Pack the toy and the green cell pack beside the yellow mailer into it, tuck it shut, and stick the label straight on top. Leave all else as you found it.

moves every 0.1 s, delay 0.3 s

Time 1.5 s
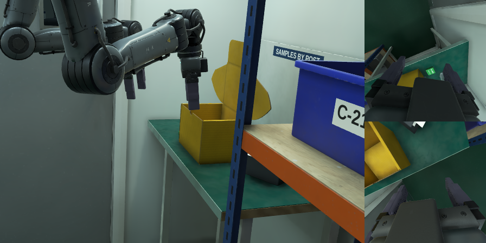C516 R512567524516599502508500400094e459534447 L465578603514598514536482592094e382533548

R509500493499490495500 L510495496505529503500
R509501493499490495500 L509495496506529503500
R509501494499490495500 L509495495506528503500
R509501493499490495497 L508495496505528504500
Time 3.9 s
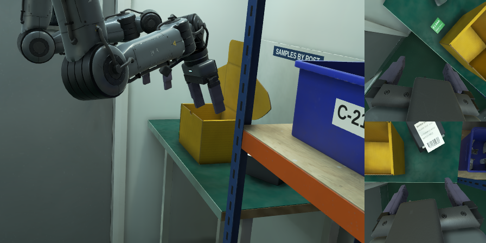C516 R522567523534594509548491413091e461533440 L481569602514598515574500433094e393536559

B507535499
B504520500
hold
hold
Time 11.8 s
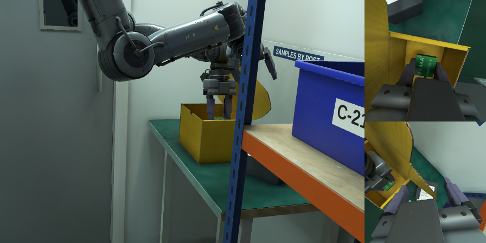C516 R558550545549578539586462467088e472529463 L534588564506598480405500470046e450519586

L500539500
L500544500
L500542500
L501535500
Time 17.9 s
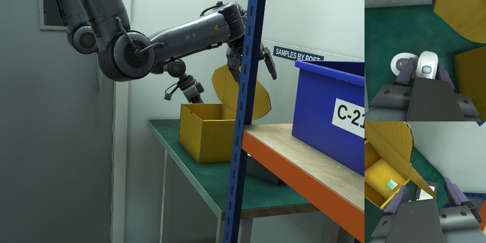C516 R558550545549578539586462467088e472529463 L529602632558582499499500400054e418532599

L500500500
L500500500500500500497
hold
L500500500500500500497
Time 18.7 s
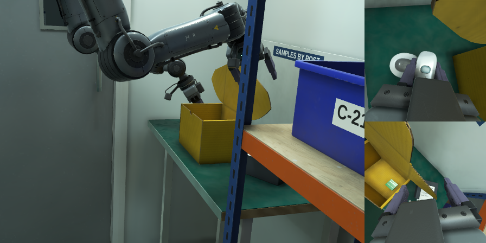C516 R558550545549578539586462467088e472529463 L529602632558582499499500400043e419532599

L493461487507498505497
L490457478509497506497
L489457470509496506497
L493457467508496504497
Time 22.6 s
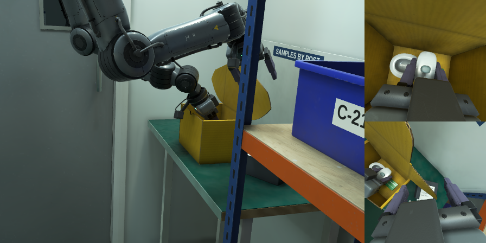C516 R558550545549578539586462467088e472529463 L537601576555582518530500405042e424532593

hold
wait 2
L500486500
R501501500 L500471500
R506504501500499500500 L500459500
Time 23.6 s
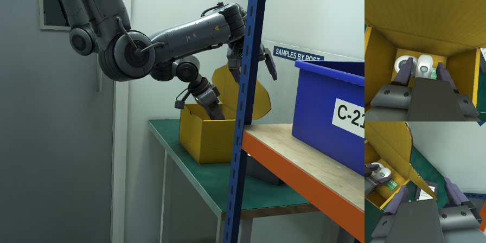C516 R560552545549578539587462467088e474528462 L537587576555582517530500405058e422532596

R502502500 L500496500
hold
hold
hold
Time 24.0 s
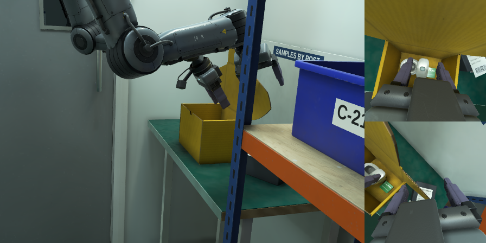C516 R564555546549578539586461468088e477526462 L537576576555582518531500405058e423532598

hold
hold
L500497500500501501500
L501493500501503501500
L502488500502505500500e499501496
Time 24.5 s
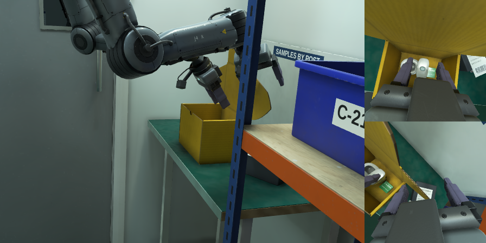C516 R564555546549578539586461468088e477526462 L537577576555582518531500405058e423532598

L502483501503508500500e497502493
L502479501503510501500e496502492
L502475505505512501500e497502491
L501473508506513501500e496502490
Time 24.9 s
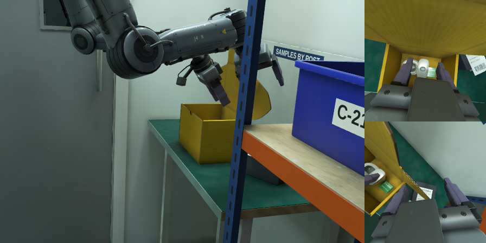C516 R564555546549578539586461468088e477526462 L537573576555582516525502403058e422532597

L499471510506514500500e495503489
L497469514507516500500e494503489
L495469518509517500500e495503488
L493468521510516499500e495502487
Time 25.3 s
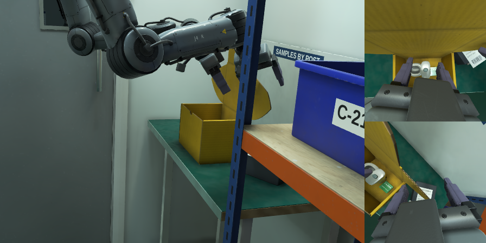C516 R564555546549578539586461468088e477526462 L538561579557582511506510401058e420533592

L489470523510516499500e494502487
L486472526511517500500e493502488
L484475528512516500500e493502489
L482478528512515499500e494501490
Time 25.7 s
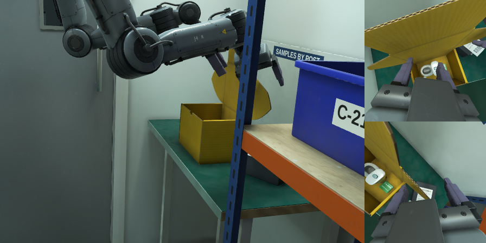C516 R564555546549578539586461468088e477526462 L535547587560580507481523404058e418534586

L480481527511514500500e493501490
L480484526511513500500e493501491
L480486525511511500500
L481489520509510500500
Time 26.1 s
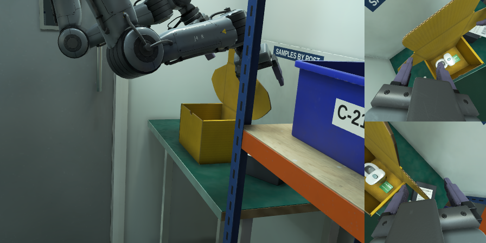C516 R564555546549578539587461468088e477526462 L527537599562578506460538417058e415535580

L483491517508508501500
L486494513507506501500e495501500
L489496511505504500500e496501501
L493498506503503500500
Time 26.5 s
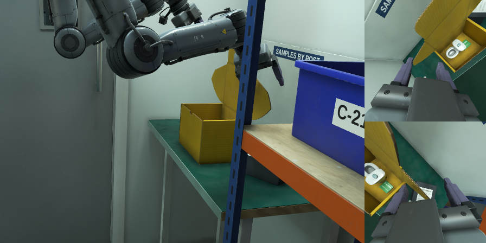C516 R564555546549578539587461468088e477526462 L518531609562578507447549431058e413535575

L497499502
hold
hold
hold
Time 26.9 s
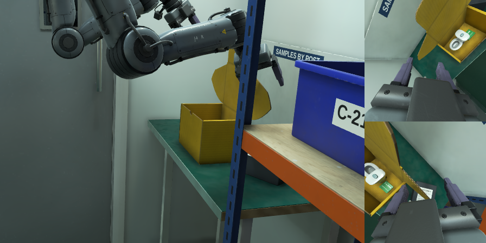C516 R564555546549578539586461468088e477526462 L514529613562578509442553438058e411535575

hold
Le502498491
Le503498486
Le503498486
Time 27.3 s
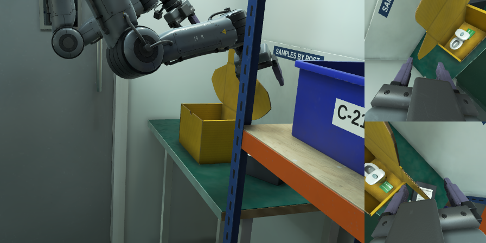C516 R564555546549578539586461468088e477526462 L514529613562578509442553438058e411535575

R500501500 L502501500500500500530
R500503500500499499500 L511504498
R500507500 L522509495
R500509499 L530514495
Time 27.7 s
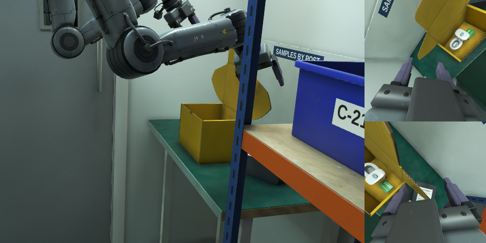C516 R564555546549578539586461468088e477526462 L514529613562578509442553438058e413535571

R500510500499500500500 L533520498
R500511500 L531526503
R500510500 L525532509
R500510499 L520535514500501500500e510497497
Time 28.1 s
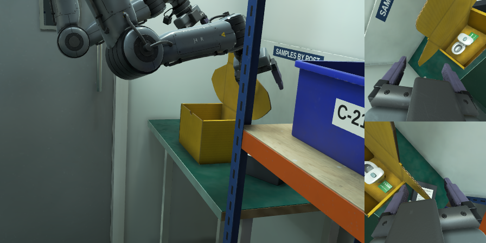C516 R564559546550578539586460469088e477526460 L526535611562578509442553438088e418534576

R500510500500499500500 L518536515e510497500
R500509501 L516536516e510497501
R500509500 L514536514e509498502
R499510500 L509536510e504499503
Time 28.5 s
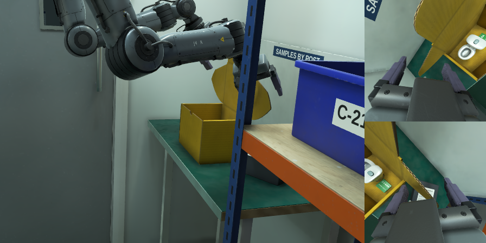C516 R564563546549578539587460470088e477526459 L536550617562578508441553439088e423533575

R500509500 L504533505501500500500e500500502
R500507500 L500525502e498501501
R500505500 L500517501
L500509501
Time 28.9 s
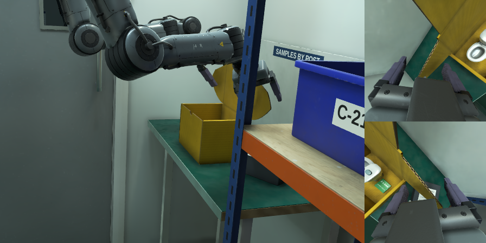C516 R564568546549578539587460470088e477526459 L540566621562578508441553439088e426532576

hold
hold
R499500499500501500491 L499499500499500499492
R496499497502504500500 L494498500497496498500
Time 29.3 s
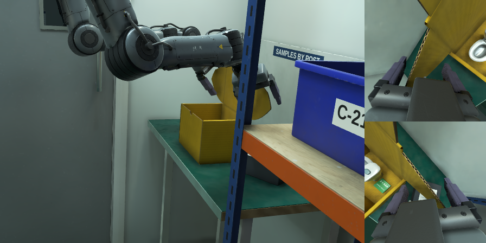C516 R564569546549578539587460470088e477526459 L540570621562578509441553439088e425532577

R492498494505507500478 L488497499494492497480e489502490
R486497490507510500500 L484496497491489495500e483503490
R483497490508513500486 L482496496490487495484e479504491
R481497493508514500500 L481496494489486495500e476504492
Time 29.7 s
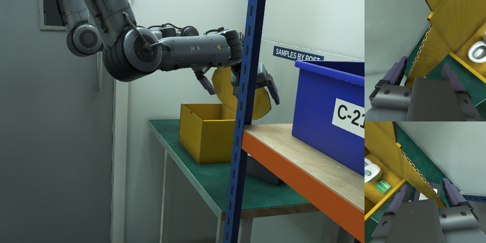C516 R562568544552576539585461464067e474527457 L538569621564576509447552433072e423533574

R480497496509514500489 L481496492489486494490e474504493
R479497498509514500500 L482496490490486494500e472503495
R480497501509515500491 L483497487490486494491e471503496
R480498504509514500500 L486498485489486494500e472502498
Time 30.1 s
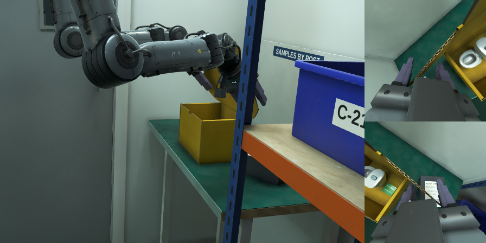C516 R554567541559572537575468443043e465530450 L530567619568572511467544416046e413534570

R481499506509514500490 L487498484489485494492e476500494
R481500510508514500492 L489499482490486494500e478499493
R483499511508515500494 L491499482490486494492e481498492
R484500514509514500500 L494499480490486495500e484498494
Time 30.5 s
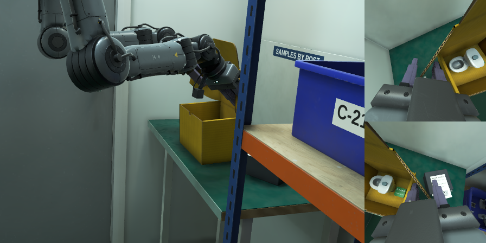C516 R545566542566567533561478424026e460531448 L523566612572568515490531405030e401535568

R485501517509514500492 L496500479490486495496e487498497
R487502518509514500500 L499501479489486494500e492498495
R490501519508514500489e499503531 L501501479489486494500e496499494
R493501516506511500500 L502500481491488495500e499499492
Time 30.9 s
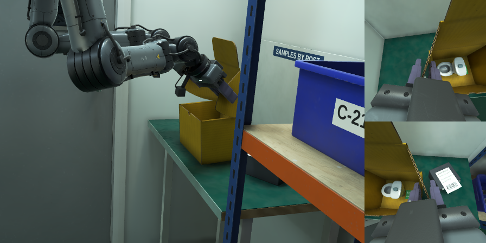C516 R538566547572564527543489410027e459533455 L520566603574564521513516402018e394534565

R495500512505508500500 L502500486494490497500e501499494
R497500506 L501501492497495498500e501499498
L500501497499499499497
R500500501500500500500
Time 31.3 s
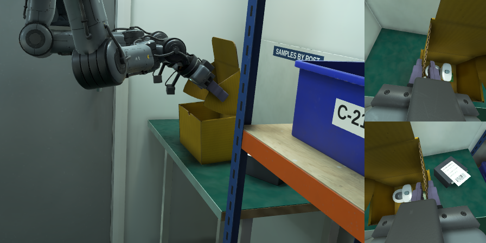C516 R534566554576561521528499404016e458534467 L521566596574562526532501405018e393534563

R500500501500500500484 L500499500500500500482
L500500500
hold
hold
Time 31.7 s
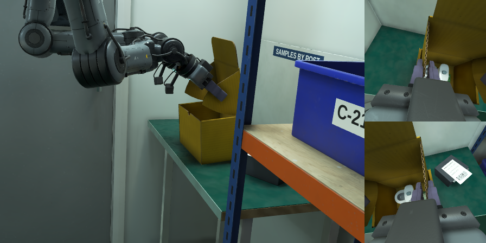C516 R534566554576561521527500404016e457534468 L521566595575561527534500406007e393534562

R500500500
L502499497
hold
hold
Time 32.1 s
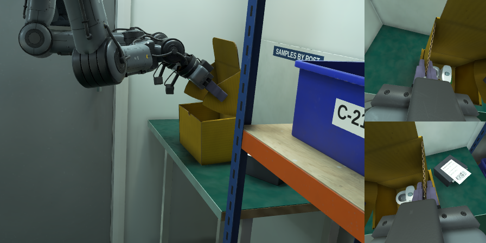C516 R535566553576561519525500403008e457534468 L521566596574561528535499407007e393534562

R500504505499496499500 L504502496501502499500
R502508504500495498500 L506505497501501499500
R502512503500494497500 L507509497502501498500
R500514502500495496500 L506512496502502497500
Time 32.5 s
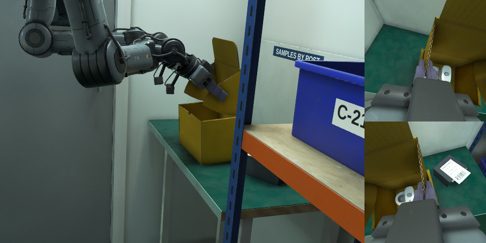C516 R535567553577561520524501403008e457534468 L521567596574561528536499407007e393533562

R496515499500497495500 L502512495503503495500
R494514497500497494500 L497512494503503494500
R493513495500497495500 L495511494503502496500
R495511494500498498500 L496510494502502499500
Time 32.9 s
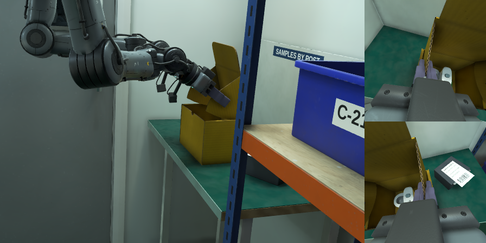C516 R537571553580555523527501404007e456534465 L523571597578555531538499407007e393534562

R496509495499499500500
hold
hold
hold
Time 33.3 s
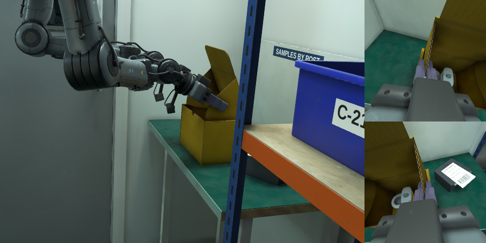C516 R536574552584548526529501404007e454534461 L522573596582548532538499407007e389533563

L499501499500500500500
hold
hold
hold
L499500499500500500500
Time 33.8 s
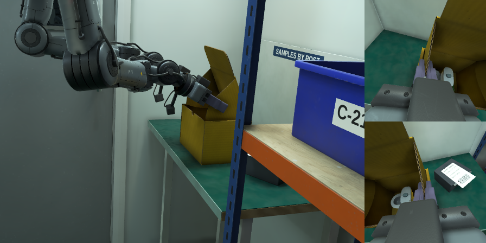C516 R536574551584548526529501404007e454534461 L522574596582547532538498408007e389533563

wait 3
L499501500500500500518
hold
hold
L499500499
hold
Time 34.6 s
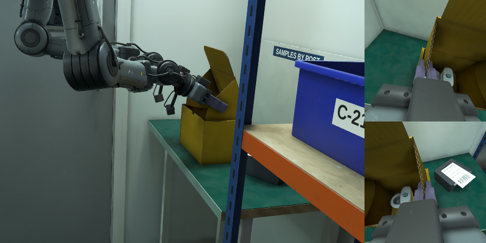C516 R536574551584548526530501404007e454534461 L522574596582548532538497408007e389533563

hold
L497499498501501501500
L488495493501502503500
L479489488500503503500
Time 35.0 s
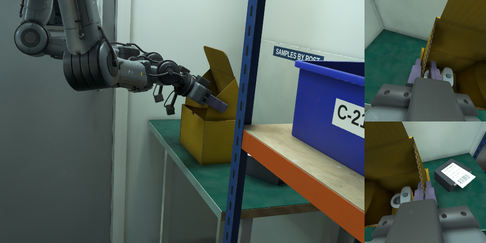C516 R536574551584548526530501404007e454534461 L522574596582547532538497408025e389533563

L475479488495504500500
L477471492491506497509
L487466497487508498500
L496463498484508501519
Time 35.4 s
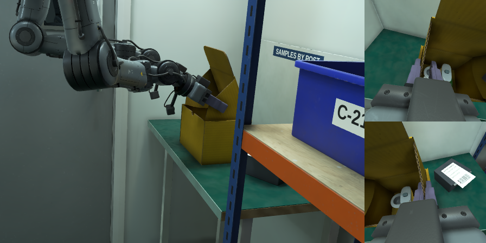C516 R536574551584548526530501404007e454534461 L516570593582550529534498406025e381532562

L503461495484506504500
L505461491484503507520
L508460487484499509500
L510460483485496510509
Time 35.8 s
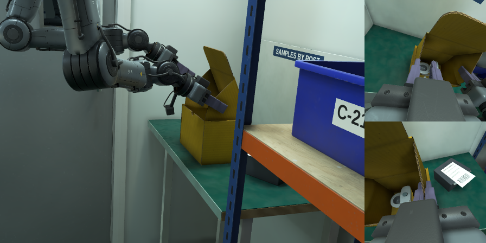C516 R536574551584548526529501404007e454534461 L511554591584553510524478406040e377532568

L515461478485493509500
L520461476485491506504
L525464477486490503500
L530468480487488499500
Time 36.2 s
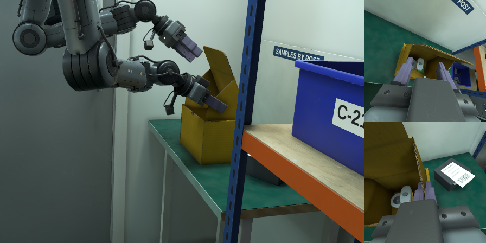C516 R536574551584548526529501404007e454534461 L515537584577564498531460414062e393534566

L533475484489487495500
L532483488490488492500
L528493492490489489500
L522502495492490488500e506497514
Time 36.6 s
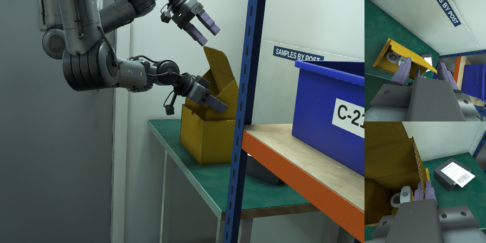C516 R536574551584548526529501404007e454534461 L527521575576564497545444431066e412535588

L512512499496494493500e497500508
L502518500498497498500
L490518498494496501500
L482515498490493503500
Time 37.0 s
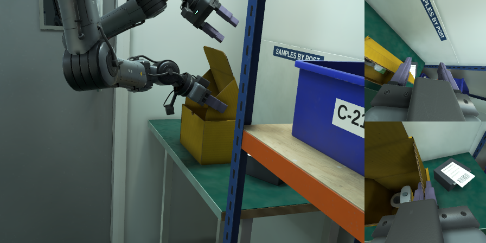C516 R536574551583549526529501404007e454534461 L539520572585552503545429446066e417533595

L481516500488491506500
L483519500486490510500
L487522501485489512500
L491522502485488513500
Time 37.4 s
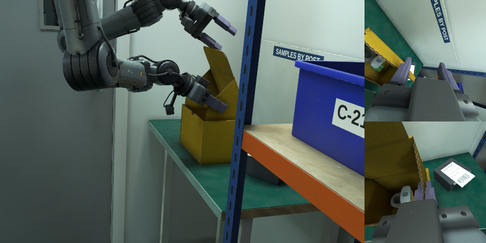C516 R536574551584548526529501404007e454534461 L534527572584555504551425458065e411535593

L494523503485489514500
L497523503485489514500
L499524503485489514500
L501522503485489514500
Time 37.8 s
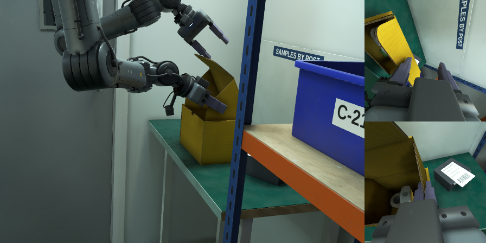C516 R535575551584548526529501404007e454534461 L529535573572569503569429485065e413535586

L503523503485490514500
L503522503487491513500
L502514500492495508500e507497487
Le495500490
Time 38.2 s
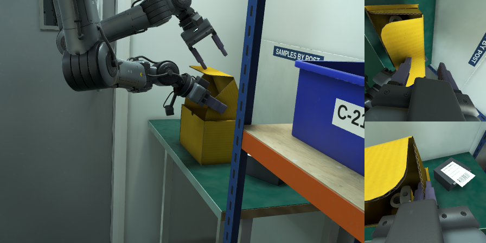C516 R535575551583548526529501404007e454534461 L529545575556583496582445512065e419534576

hold
Le493502496
hold
hold
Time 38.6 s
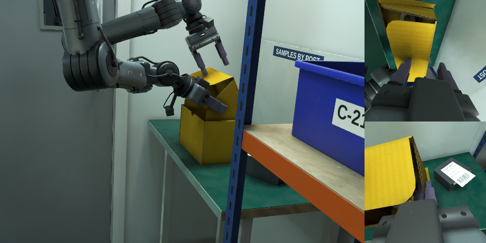C516 R535575551584548526530501404007e454534461 L530549575548587491586455523065e421533574

Le495500496
hold
hold
hold
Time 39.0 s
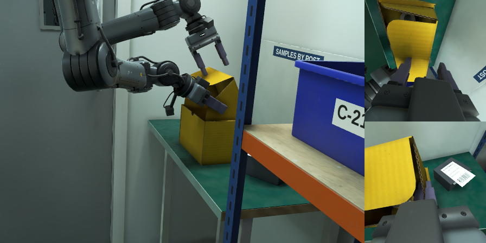C516 R536575551583549526529501404007e454534461 L530549575548587491586454523066e419534573

L501506501499499501488
L504517503497497503500
L508522504498495501486e502500506
L510518504505495492500e489506541
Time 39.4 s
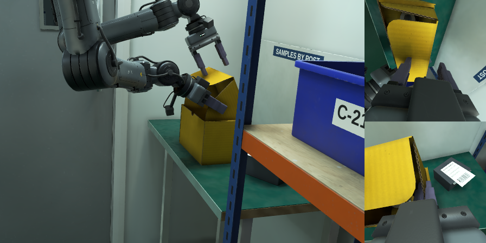C516 R535575551583549526529501404007e454534461 L530549575549587491586454523065e419533572

L508512503510496485500e482505570
L506507501510497484500e488497573
L504505501508498488500e497492558
L502503501504499494500e500494530
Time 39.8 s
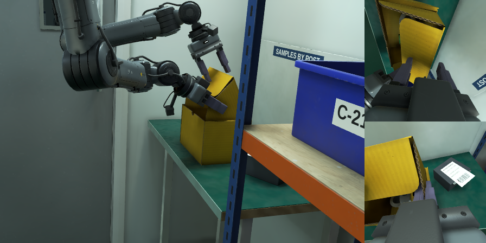C516 R536575551583549526529500404007e454534461 L533556577554584498581449528051e416535588

hold
hold
hold
hold
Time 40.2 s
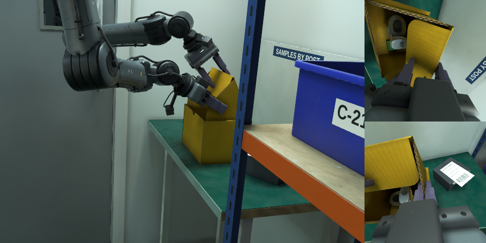C516 R536575551583549525529500404007e454534462 L534557577564576507573436525051e415532603

Le497503491
Le495505484
Le496504482
hold
hold
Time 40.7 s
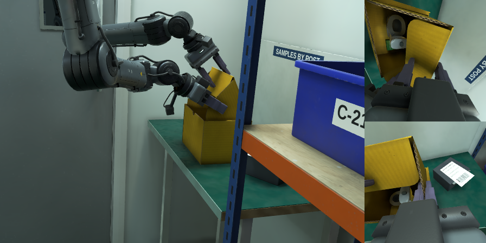C516 R536575551583549525529500404007e454534462 L534557577564576507573436525051e414533599

R500500500500500500500
hold
hold
hold
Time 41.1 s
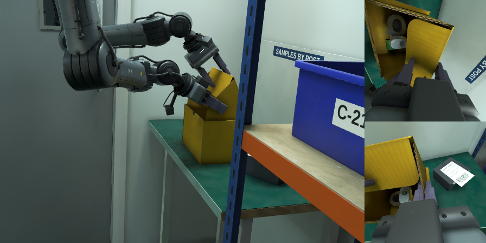C516 R536575551583549525529500404007e454534462 L534557577564576507573436525051e413534597

hold
R500500500500500500516
hold
hold
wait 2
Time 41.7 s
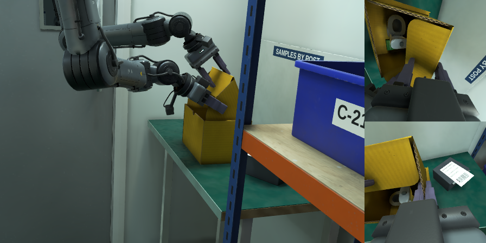C516 R536575551584549524528499404007e454534462 L534557577564576507573436524051e413534597

hold
R497498499501499500500 L500502500500501499500
R490495497501499501500 L499504499501501498500
R481492494501499501500 L497506499501501498500
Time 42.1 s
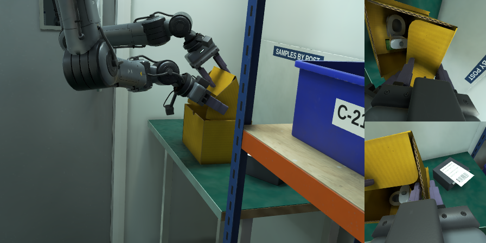C516 R536575551583549524528500404023e454534462 L534557577564576507573436524052e414534597

R474487493503500502500 L497508499502502497500
R474488491507500503500 L497509499502502497500
R481496491512500504500 L497508499501502498500
R490503490516500505500e493496471 L497509498501501498496
